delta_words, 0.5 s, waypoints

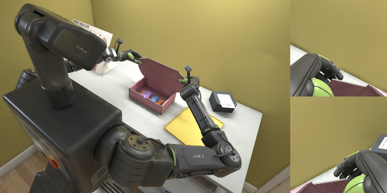R 252 553 770, -33 47 82, 93 0 37, 31, tips 15 24 124, 21 70 125, 4 70 126, -12 70 122, -27 73 110. L 10 556 950, 88 47 -8, -8 0 -100, 31, tips 15 -24 124, 21 -71 125, 4 -70 125, -12 -70 122, -28 -73 109. Base. Camera 1565, 4 67 74, 100 -7 0

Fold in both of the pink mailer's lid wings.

R left 1 near 2 tipaway 0 close 16t500508500i500492500m500490500r500490500l500492500 L left 1 up 1 near 2 tipaway 0 close 16t500491500i500509500m500509500r500503500l500510500 B500500500
